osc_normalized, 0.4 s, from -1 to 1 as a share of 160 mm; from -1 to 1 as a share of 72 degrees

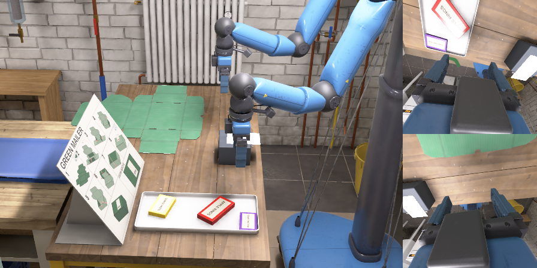R 523 -77 166, 0 0 -100, 0 -100 0, 94. L 502 419 167, 0 0 -100, 0 -100 0, 94. Base. Camera 640 1734 1008, -2 -86 -51, -100 2 0

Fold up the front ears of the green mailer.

[0.002, 0.002, -0.150, 0.000, 0.000, 0.000, -1.00, 0.002, -0.002, -0.153, 0.000, 0.000, 0.000, -1.00, 0.000, 0.000, 0.000]
